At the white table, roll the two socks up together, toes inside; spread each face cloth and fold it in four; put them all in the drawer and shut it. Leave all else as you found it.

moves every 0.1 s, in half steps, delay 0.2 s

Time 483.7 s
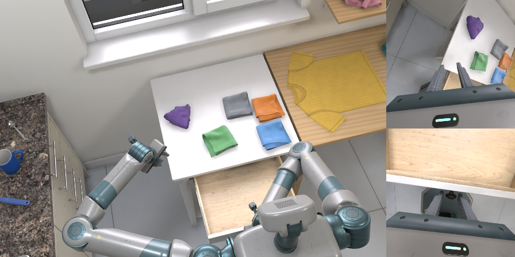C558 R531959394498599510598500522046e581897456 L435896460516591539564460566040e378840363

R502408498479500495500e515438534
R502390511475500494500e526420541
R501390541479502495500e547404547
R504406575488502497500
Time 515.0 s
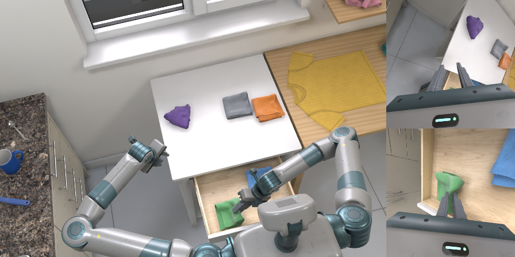C558 R510953421449585489583552518013e619882463 L435896460517591539564460566040e378838363

R510522502
R508516500
hold
hold
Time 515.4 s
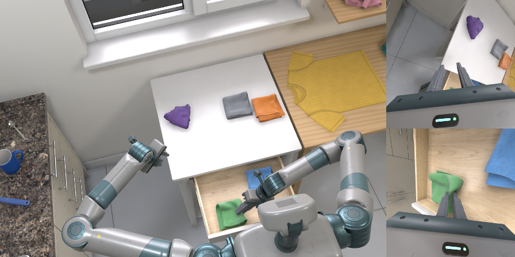C558 R512958421446583488581555518013e626885460 L435896460517591539564460566040e378838363

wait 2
R498500498
R497500497
R493500496
R491500496
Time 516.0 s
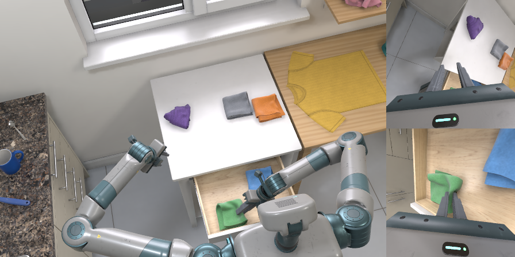C558 R513959421446583488581556518013e627886459 L435896460517591539564460566040e378838363

R485500495500500502500
R480500496
R479500493
R477500493
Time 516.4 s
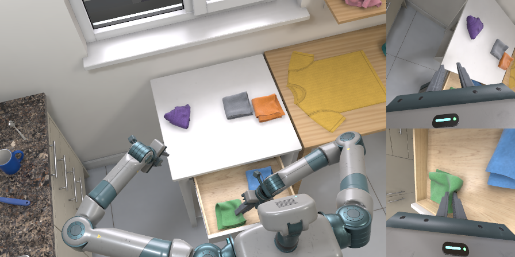C558 R511959421446583488581556518013e625887459 L435896460516591539564460566040e378838363

R477502493e477508503
R477502493500502502500e477506503
R481502494e481506502
R485500495
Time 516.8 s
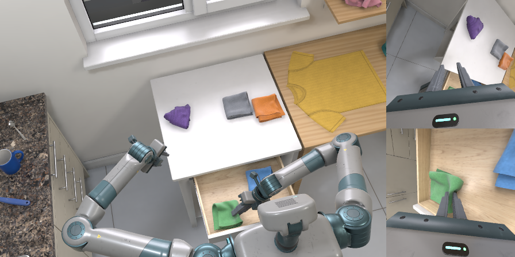C558 R507959420445583487581556518013e622889459 L435896460516591539564460566040e378838363

R489500495
hold
R497500497
hold
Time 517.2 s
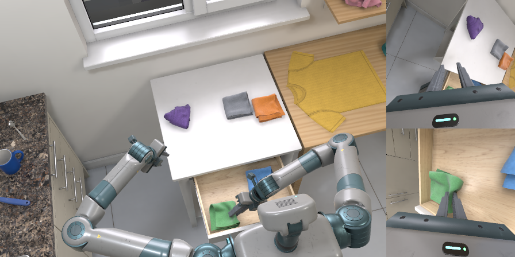C558 R504960419444582488580557517013e619889459 L435896460516591539564460566040e378838363

hold
hold
R500500500502498500529
hold
hold
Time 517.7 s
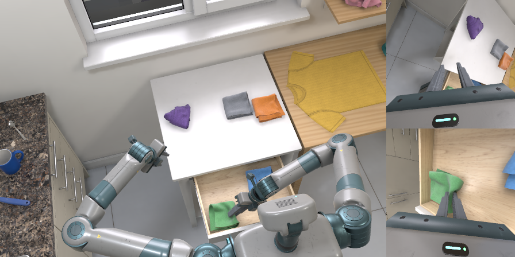C558 R504960419444582488580557517013e618890459 L435896460516591539564460566040e378838363

R504502499500500500500
hold
R506500499
R506498499
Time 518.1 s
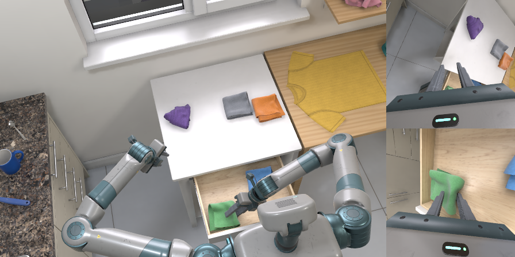C558 R503959419444582488580557518041e618890460 L435896460517591539564460566040e378838363

R508496500
R508494502
R508492502
hold
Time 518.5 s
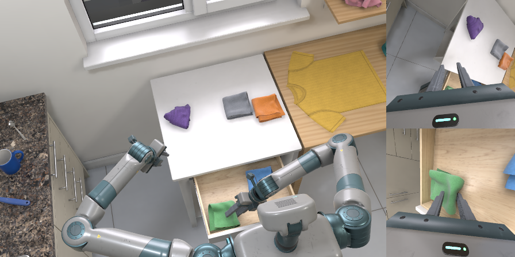C558 R504959419444582487580558518041e619890459 L435896460517591539564460566040e378838363

R504494499
R504494499
hold
hold
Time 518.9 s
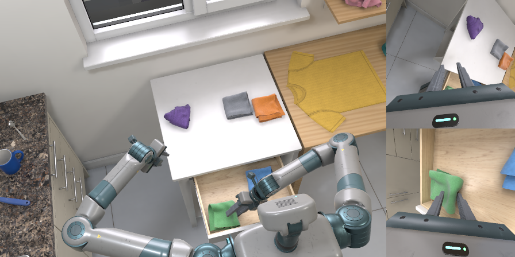C558 R504958420444582488580557518042e619889460 L435896460517591539564460566040e378838363

hold
R505494497
R509490498
R516480500500500498500
R524472503501500496500
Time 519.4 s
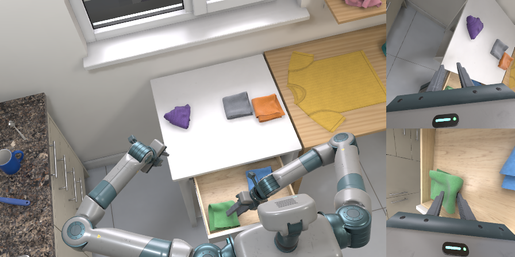C558 R505958420444582488580557518042e620889460 L435896460517591539564460566040e378838363

R529458507501500494500e511454517
R535448508502500492500e510442521
R536440512503500488500e507432524
R536438514503500486500e503430523
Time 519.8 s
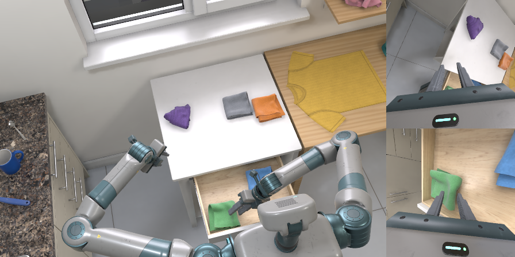C558 R508954420445583488581556518042e622885461 L435896460517591539564460566040e378838363

R527442514503500488500e498436520
R522452511502500490500e496442518
R514464509502500492500
R511476507
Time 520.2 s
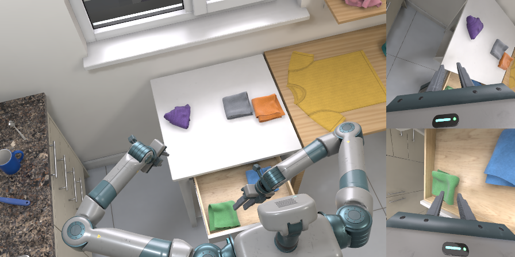C558 R513945422451586489584550518042e623875464 L435896460517591539564460566040e378838363

hold
R504494501
hold
hold
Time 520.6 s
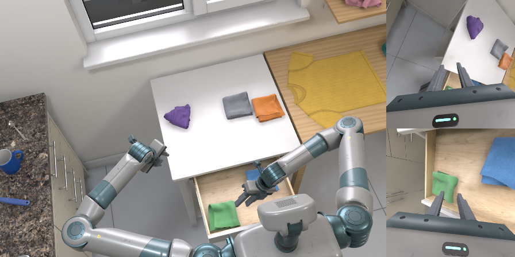C558 R515940424454588490586547519042e622869466 L435896460517591539564460566040e378838363

hold
R502496498500500498500 L507498506500502502509
R502492500 L513500513500504502500
R505484503501500494500 L524502530499508504500
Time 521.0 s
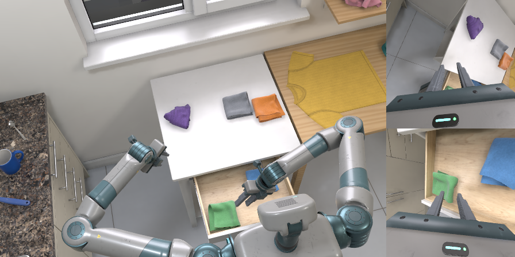C558 R515940424454588490586547519042e622869466 L435896460517591539564460566042e378838363

R508476508502500492500 L536504547499512506500
R516466518503500488500 L552506569500516510500
R526458530503500486500 L564510588499522512500
R537450543504500484500e510422508 L574512597499524512500
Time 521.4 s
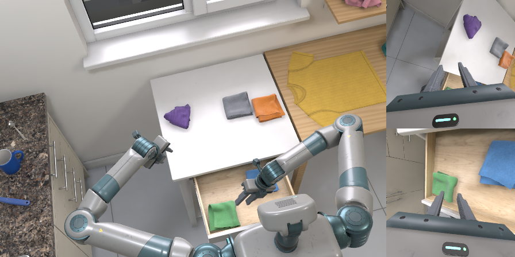C558 R516937425457590491588544519042e621866467 L439897465516591537568462563049e380838368

R547446556504500482500e521416505 L578514600499526512500
R560444569504500480500e539414499 L577514593502524511500
R571444577504500480500e555420492 L573514586504522509500
R579448588504500482500e565426484 L568514579505520507500e541502565
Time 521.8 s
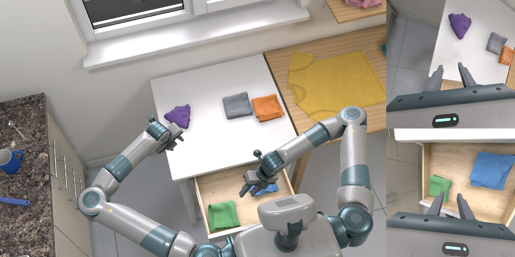C558 R521930432465593493591536520042e622855468 L450899481515593534578468553049e388837388

R582454592504500482500 L566518572505520505500e556512578
R583458597504500482500 L563516574505520507500
R582462601504500482500 L567516575505520507500
R579468604504500484500 L569518577505518505500
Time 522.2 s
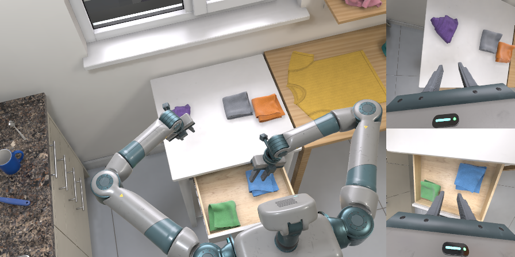C558 R534922446475597495594526520042e632843466 L461902494516593534585470543049e397837402

R574472607504500484500 L571520577505518505500
R569474610504500484500 L573520578505518503500
R567476612504500484500 L573522576505518505500
R565480613503500486500 L573524576505518503500
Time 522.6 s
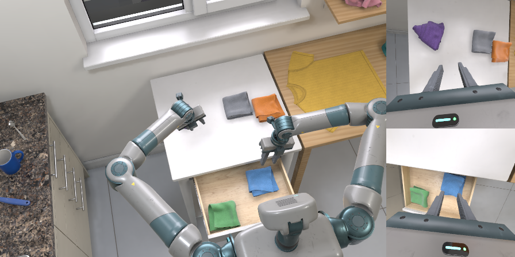C558 R546917464483598496596517521042e641836463 L473905507516593534590472533049e408839415

R562484615505500487500 L575528576505518503500
R560490616505500487500 L576532579505518503500
R556494617505500487500 L578536581505518503500
R551498618505500489500e477498509 L580542584503520503500
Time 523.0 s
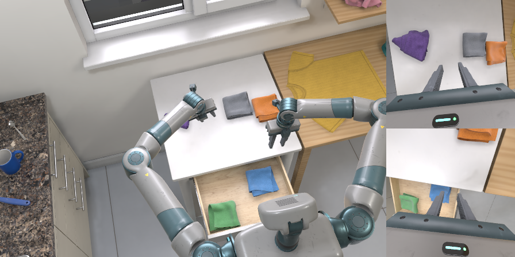C558 R557914482491600497597510521042e644834461 L485910520518592533594473523049e421842426

R548498615504500491500e471496512 L580546582502518502500
R540498603504500491500 L572544572502516502500
R532496585504500493500 L561538559502514502500
R519498560503500495500 L542526542
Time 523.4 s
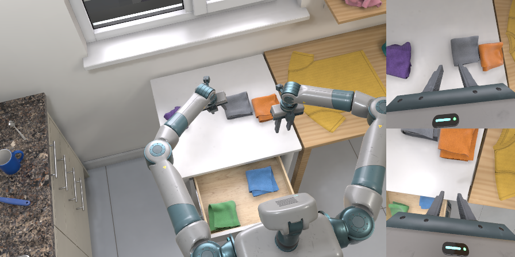C558 R566914502497600498598504522042e642833462 L498917533520593532596475512049e439848436

R512498538 L527518527504506501500
R506498520
hold
hold
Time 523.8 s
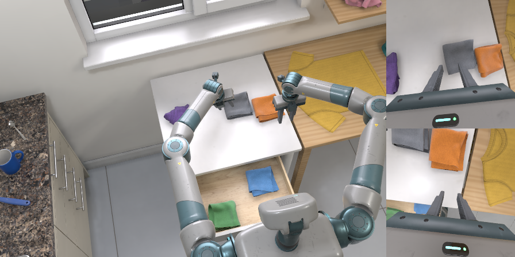C558 R569914512499600499598501522042e639833463 L505922540521593531597476507049e455852441

L498498498500500500500
hold
hold
hold
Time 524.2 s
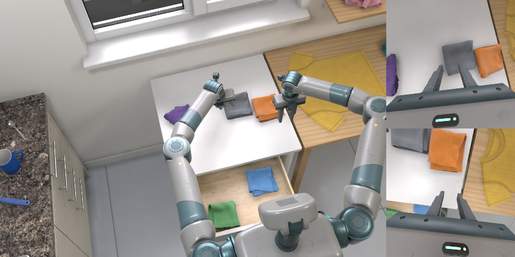C558 R570914513499600500598501522042e638833463 L505922541521592532597476506049e455853442

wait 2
R497496497 L495496495
hold
L495496497
hold
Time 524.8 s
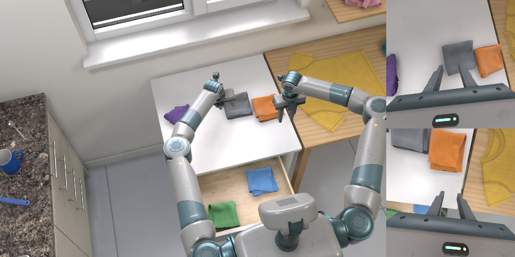C558 R569914513499600500598501522042e638833463 L505923541521593531597476506049e456853442

hold
hold
L500500500
L499504504
L502514511502500500500
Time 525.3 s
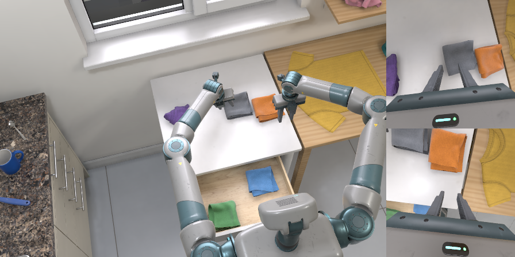C558 R569914513499600500598501521042e638833463 L505922541521593531597476506049e455853442

L504524519
L507538524504500501500
R498498498 L508550526
L508552520
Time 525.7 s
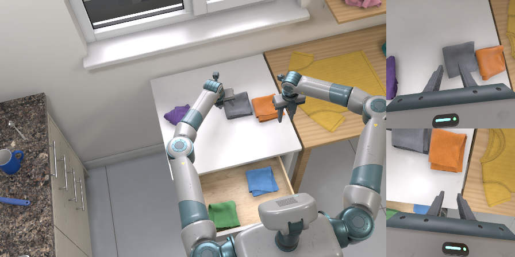C558 R569913513499600500598501521042e638833463 L505925544521592532597476506049e458854442

L507546514
L503534505
L502522500
hold
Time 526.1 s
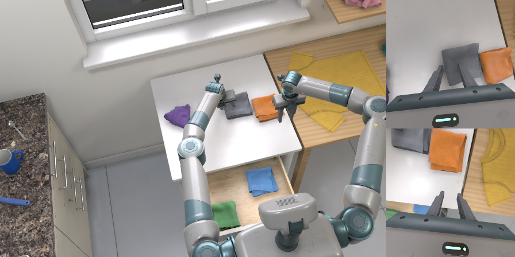C558 R569914513499600500598501521042e638833463 L507934547521592532597476506049e468859443

hold
hold
R498498498
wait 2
L499500496500500500493
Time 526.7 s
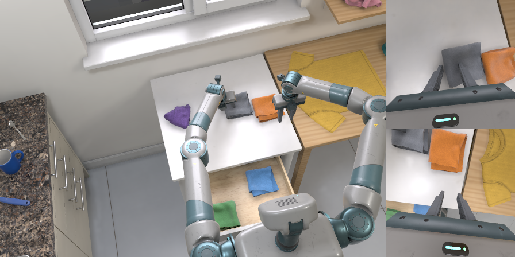C558 R569914513499600500598501521042e638833463 L507936548521592533597476506049e471861443

hold
hold
L499498494502500500493
hold
L497498495500500500493
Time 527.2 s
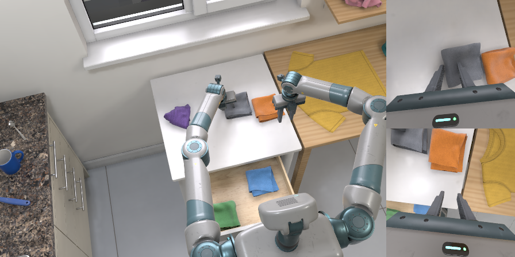C558 R569914513499600500598501521042e638833463 L507936548521592533597476506042e472861444

L497498495500500500500
L497500493500500500493
L497500493
L497500493500500500493
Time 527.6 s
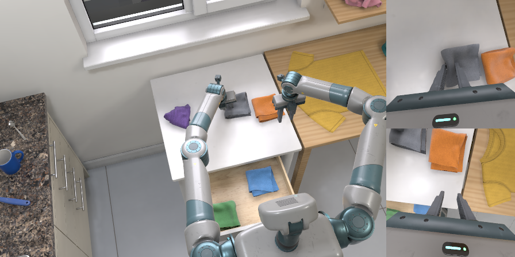C558 R569914513499600500598501521042e638833463 L507936548521592533597476506028e472861444

hold
L499500494500500500493
hold
hold
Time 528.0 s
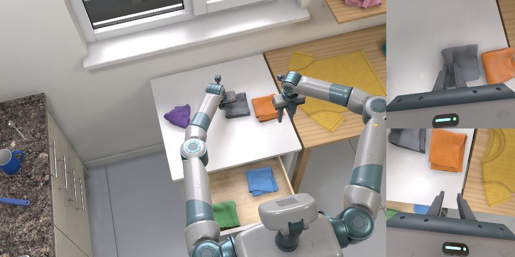C558 R569913513499600500598501521042e638833463 L507935548521592533597476506019e471861443

hold
L499500494500500500494
hold
hold
hold
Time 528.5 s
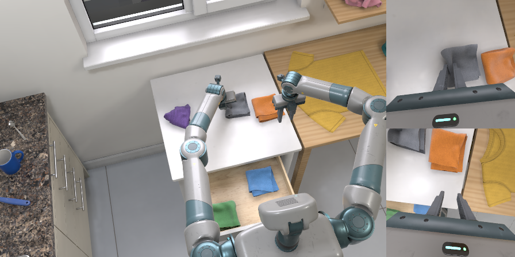C558 R569914513499600500598501522042e638833463 L507935548521592533597476506016e470861443

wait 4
L499496494
L501488494
L504474493
L509458490500500500504
L512438484
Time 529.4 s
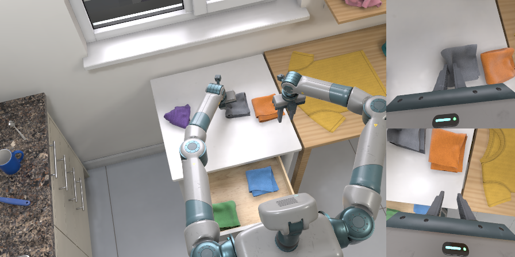C558 R569914513499600500598501521042e638833463 L507935548521592533597476506016e470861443

L513424480500500500504
L514416474
L515414469
L517416463500498500500
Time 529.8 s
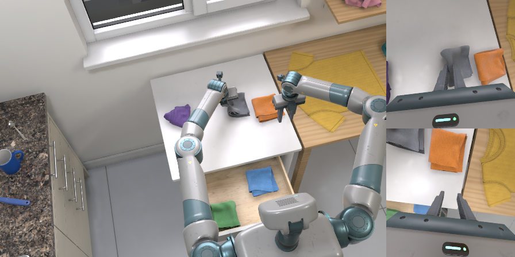C558 R569914513499600500598501521042e638833463 L509925546521592534597476506015e466856443

L516420455
L517432442498498498500
L515444432e444462483
R498498498500500498500 L514460421499498496500e438466482
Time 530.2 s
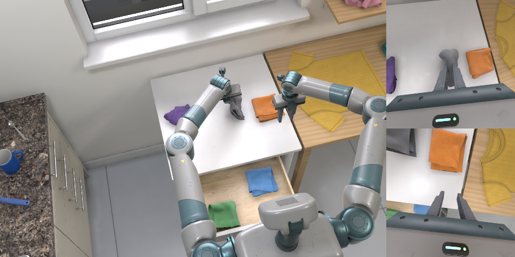C558 R569914513499600500598501521042e638833463 L512912541520592534597476507015e458848443

L509470416e437472480
L506478411
L502484408498500498500
L503488406
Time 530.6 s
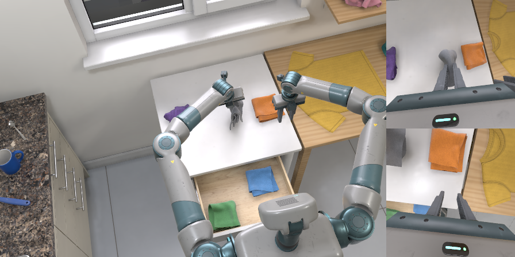C558 R569914513500600500598500521042e638833463 L514906529521591535596475508015e448841439

L500490408498500498500
L502492408
L502496408498500498500
L503498406497498497500
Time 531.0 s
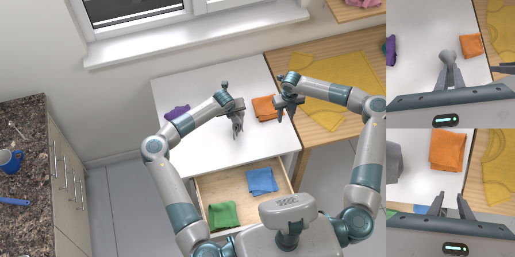C558 R569914513500600500598500521042e638833464 L515904514522591535596474508015e437838435

L502500408497498497500
L505500407497498497500e462496477
L504500409497498497500e466492478
L505502407
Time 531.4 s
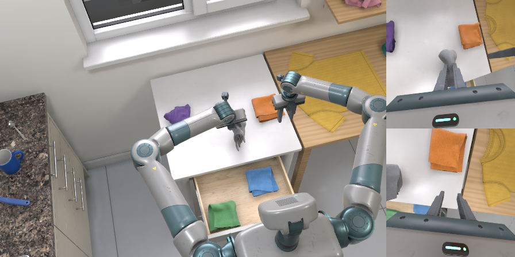C558 R569914513500600500598500521042e638833464 L515904500523591534596473510015e429837431

L502502408497498497500
L503504406
L502504408497498497500
L502506408497500497500
